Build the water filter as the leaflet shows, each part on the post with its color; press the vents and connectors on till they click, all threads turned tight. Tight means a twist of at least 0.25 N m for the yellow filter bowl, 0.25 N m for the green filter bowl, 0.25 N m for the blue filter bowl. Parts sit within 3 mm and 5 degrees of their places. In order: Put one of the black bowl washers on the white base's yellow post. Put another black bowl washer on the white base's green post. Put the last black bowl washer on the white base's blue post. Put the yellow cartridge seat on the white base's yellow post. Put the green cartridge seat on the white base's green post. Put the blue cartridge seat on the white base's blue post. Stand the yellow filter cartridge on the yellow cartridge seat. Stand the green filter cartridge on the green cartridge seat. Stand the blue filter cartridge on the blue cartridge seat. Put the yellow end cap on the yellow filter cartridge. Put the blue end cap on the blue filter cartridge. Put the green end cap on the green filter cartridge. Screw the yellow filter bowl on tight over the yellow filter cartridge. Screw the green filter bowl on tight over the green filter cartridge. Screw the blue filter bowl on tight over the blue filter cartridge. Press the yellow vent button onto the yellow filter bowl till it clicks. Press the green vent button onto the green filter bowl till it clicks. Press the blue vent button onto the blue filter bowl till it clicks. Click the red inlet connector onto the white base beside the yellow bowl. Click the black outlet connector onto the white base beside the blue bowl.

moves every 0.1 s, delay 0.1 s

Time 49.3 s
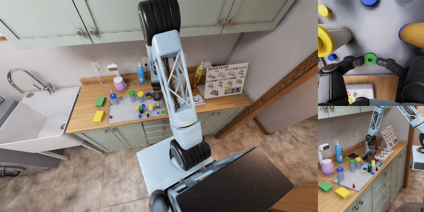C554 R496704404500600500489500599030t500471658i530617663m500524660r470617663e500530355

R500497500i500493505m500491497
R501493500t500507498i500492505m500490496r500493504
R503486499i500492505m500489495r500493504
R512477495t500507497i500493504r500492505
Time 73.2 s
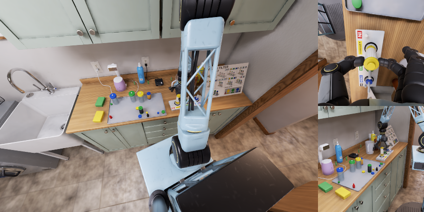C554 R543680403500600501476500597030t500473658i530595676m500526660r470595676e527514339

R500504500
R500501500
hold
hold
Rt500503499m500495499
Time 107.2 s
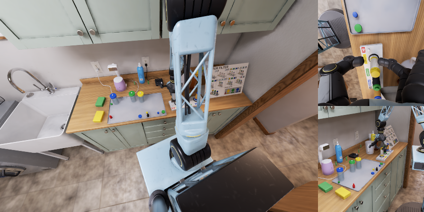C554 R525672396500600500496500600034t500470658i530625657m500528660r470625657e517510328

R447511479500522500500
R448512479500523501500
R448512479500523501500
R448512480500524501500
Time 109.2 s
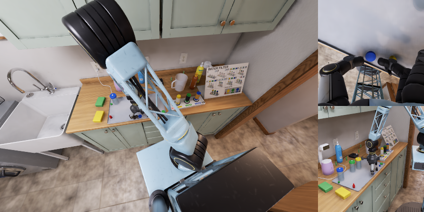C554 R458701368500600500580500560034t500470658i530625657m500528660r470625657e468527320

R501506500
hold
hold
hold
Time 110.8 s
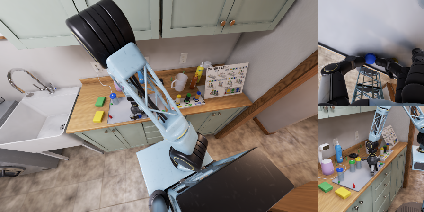C554 R458703369500600500580500560024t500474658i530614666m500521660r470614665e467528323

R501493501i500492505r500492505
R502487501i500492505r500492505
R511479505500498500500i500492505r500492505
R524472511500495500500i500493504r500492504
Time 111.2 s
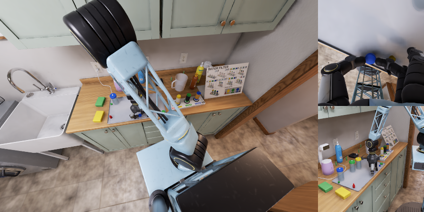C554 R459699369500600500580500560024t500474658i530604672m500521660r470604672e469526320

R537468516500492500500
R546468519500489500500
R550470521500487500500i500498501m500490497r500496501
R551472523500486499500
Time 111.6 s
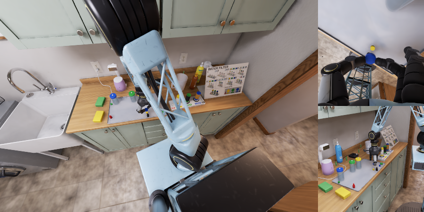C554 R476685376499600500570500571024t500474658i530599675m500521660r470597675e483517318

R553475523500486499500
R554477521500485499500
R556480521500484499500
R557483521499483499500
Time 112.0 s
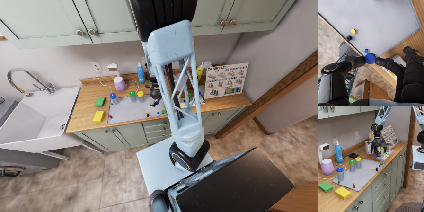C554 R499674386499600500552500585024t500474658i530598676m500521661r470594676e500511319

R557485521499483499500
R558487520500483499500e521498508
R559489518500483499500
R559491518500483499500
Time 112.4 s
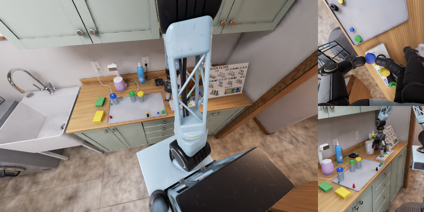C554 R524668396499600500528500596024t500474658i530598676m500521661r470594676e513509323

R559493518500484499500
R560494517500484499500
R560495517500484499500
R560497517500485499500
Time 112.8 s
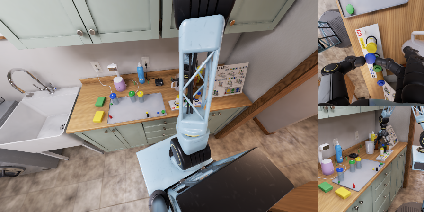C554 R551665403500600500503500600024t500474658i530597676m500521661r470594676e523510329

R560498517500487500500
R560499516500488500500
R556502515501489499500
R549506513501491499500
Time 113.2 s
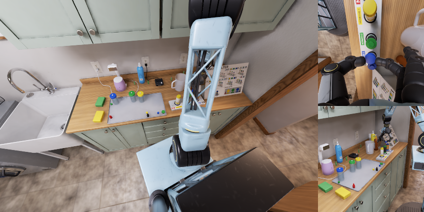C554 R577664411499600499483500599024t500474658i530597676m500521661r470594676e534514339

R534510510500494499500e514512520
R518513505e507510516
R505512502e502506509
Re500502503
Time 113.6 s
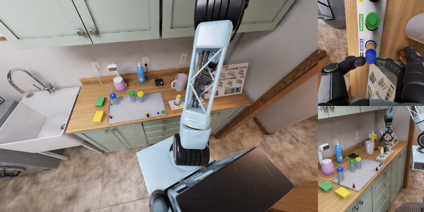C554 R590669415500600499476501597024t500474658i530597676m500521661r470594676e541519347

hold
hold
hold
R500504500t500510495i500501499m500485491r500503499
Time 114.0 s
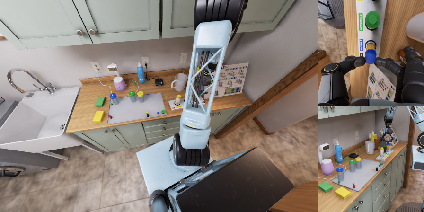C554 R590669415500600500476500597024t500474658i530597676m500521661r470594676e541519348

R501507500t500514493m500479488
R500508501i500499500m500478487r500501500
R500508500t500515492i500498501m500477487
R499509500i500497501r500498501
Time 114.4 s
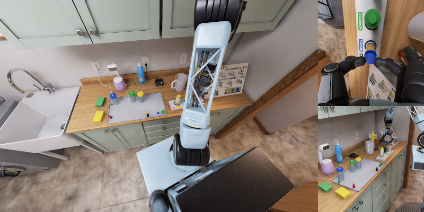C554 R590672415500600500476500597023t500474658i530597675m500521660r470596675e542520350

R499510500
R500513500
R500515499
R500513499
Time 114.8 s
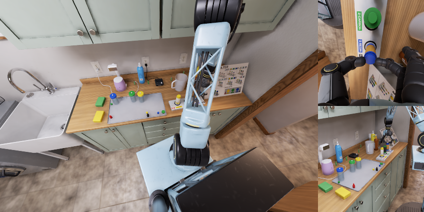C554 R590674416500600500476500597023t500474657i530595676m500521659r470595676e543522352

R500511500
R499505500t500512497i500501500m500480492
R500500500t500510498i500503499m500484494r500503499
R500499499500500500500t500508499i500506497m500487496r500506497
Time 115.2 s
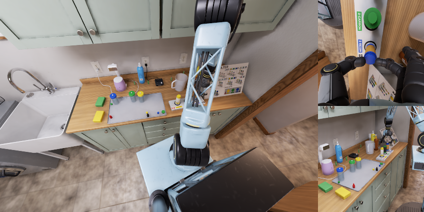C554 R590674415500600500476500597023t500474657i530595676m500521659r470595676e543522351

Rt500505499i500509496m500491497r500509496
Rt500503499i500511494m500493498r500511494
Ri500511493r500511493
Ri500506496m500495498r500506496
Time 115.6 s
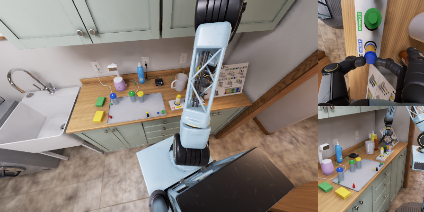C554 R590674415500600500476500597023t500475658i530606671m500521660r470605671e543521351

Rt500501500i500498501m500498500r500498501
R500500500t500499500i500494504m500501500r500493504
Ri500494504
Rt500498500
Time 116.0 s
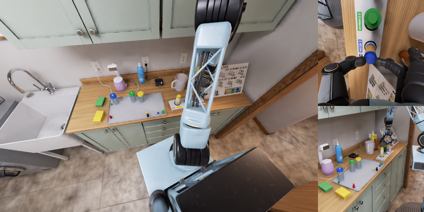C554 R590674415500600500476500597023t500475658i530606671m500521660r470605671e543521351

Rm500502500
Rt500495500m500504500
Rt500493501i500507496m500506500r500507496
Rt500493501i500514491r500512493
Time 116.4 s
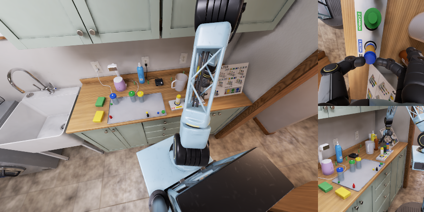C554 R590674415500600500476500597028t500473657i530604672m500524660r470603672e543521351

Rt500494501i500515490r500514491
Rt500498501i500511491r500513491
Rt500502500i500507494r500510492
Ri500505496r500507494
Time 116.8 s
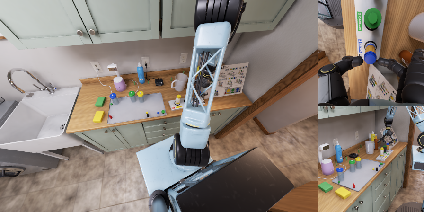C554 R590674415500600500476500597037t500467658i530618663m500528660r470619662e542521351

Ri500505496
R499498500i500505496
R496492498i500503497r500501499
R490485495500499500500
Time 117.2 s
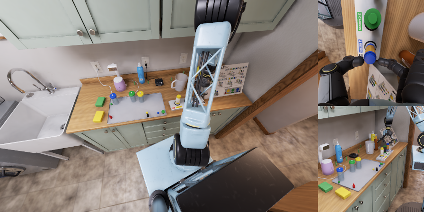C554 R589673415500600500476500597035t500470658i530623659m500528660r470624657e542521350

R475481489500497500500
R460482482500496500500
R449486477500495500500
R445490475500494500500
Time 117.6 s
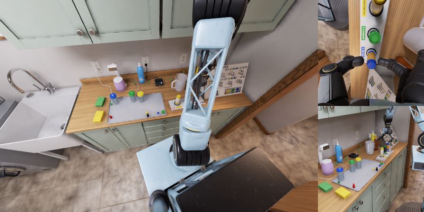C554 R577666409500600501472500596035t500470658i530624657m500528660r470624657e537515341

R443496475499493500500
R443501476499492501500
R443509477499492501500
R445515477499493501500
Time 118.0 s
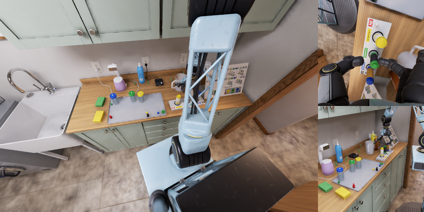C554 R552665398500600501461500592035t500470658i530624657m500528660r470624657e530508327

R446522478500493501500e481501498
R448527479500492500500e479504506
R450531480500493500500e480508514
R453535482500494501500e479511520
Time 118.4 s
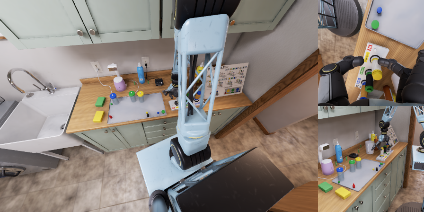C554 R529675388501600500451500587035t500470658i530624657m500528660r470624657e522509325

R458537484500494501500
R464536487500495501500
R478531491
R491524496
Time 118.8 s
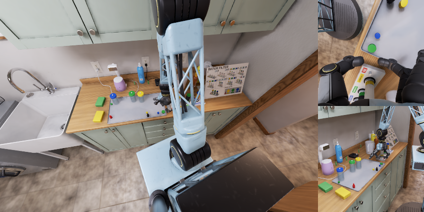C554 R512691381501600500444500583035t500470658i530624657m500528660r470624657e512515335

R498513499500500501500
hold
hold
hold
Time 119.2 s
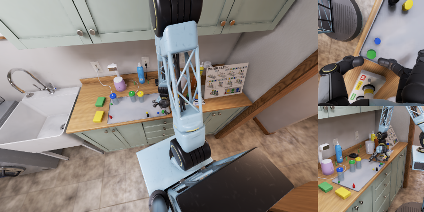C554 R510696381500600500444500583035t500470658i530624657m500528660r470624657e510518342

R500509502
R499518502
R499519502
R500513501
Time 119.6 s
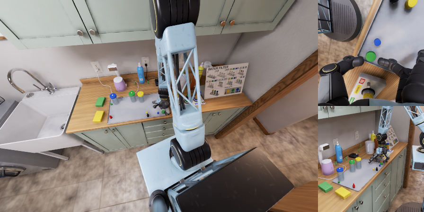C554 R510701381500600500444500583035t500470658i530624657m500528660r470624657e510521346

R500506499
hold
hold
Rt500502500m500498500
Rt500505500m500495500
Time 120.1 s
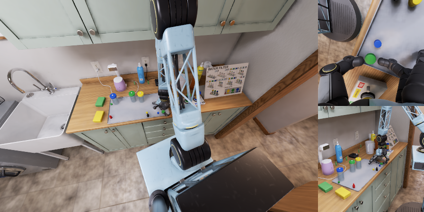C554 R510703381500600500444500583035t500470658i530624657m500528660r470624657e510523350

Rt500509500m500491500
Rt500511500m500489500
Rt500510500m500495500
Rt500498498m500497498
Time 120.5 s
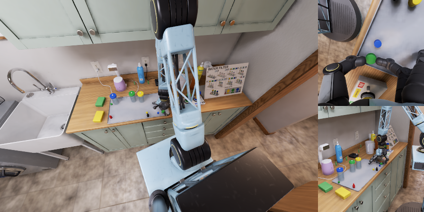C554 R510703381500600500444500583023t500476659i530624657m500522661r470624657e510523350

Rt500500496i500495504m500493495r500495504
Rt500502496i500493506m500489494r500493506
Rt500504497i500492506r500492506
R500499499t500507497i500492506m500490496r500492506
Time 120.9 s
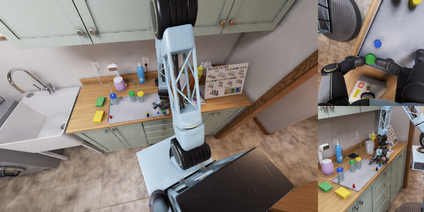C554 R510703381500600500444500583024t500474658i530620661m500520659r470619661e510523350

R500498500i500492506r500492506
R500497500i500492505r500492505
R500496500i500492505r500492505
R501490500i500492505m500490496r500492505
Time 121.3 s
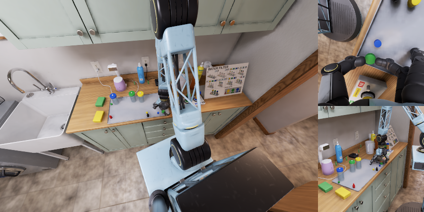C554 R510703381500600500444500583024t500474658i530610668m500521660r470610668e510523349

R503483502i500492505r500492505
R512471505500502500500i500492505r500492504
R522461510500505500500i500491504r500491504
R531455513500507500500
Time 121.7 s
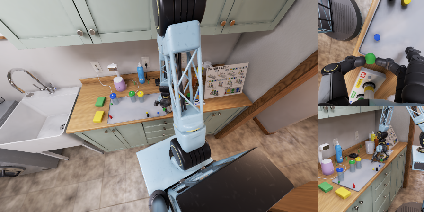C554 R514693383500600500446500584024t500474658i530600674m500521660r470600673e512518341

R537454515500508500500
R541456518499509500500
R544460520499509499500
R548467523499509499500
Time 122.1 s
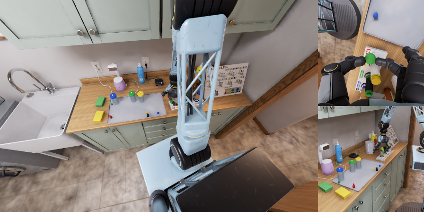C554 R530673390499600500457499590023t500474658i530595676m500520660r470595675e521509327

R551475525500510499500
R554485528500510499500
R554493528500508499500e508509524
R549501526500506499500e507512529
